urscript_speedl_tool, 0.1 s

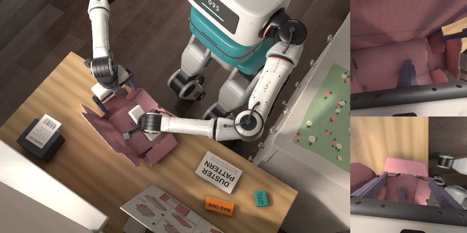R -180 1251 598, 9 99 6, 73 -11 67, 128. L -127 1322 529, -32 88 35, -60 -47 65, 0. Base. Camera 1338, 2 92 39, 100 -2 0

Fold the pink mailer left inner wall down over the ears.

speedl(in_tool([-0.004, 0.040, 0.046, 0.55, 0.00, -0.02]), a=5) # right
rq_move(0) # right
speedl(in_tool([0.000, 0.000, 0.000, 0.00, 0.00, 0.00]), a=5) # left
rq_move(255) # left
set_base([0.000, 0.000, 0.00])
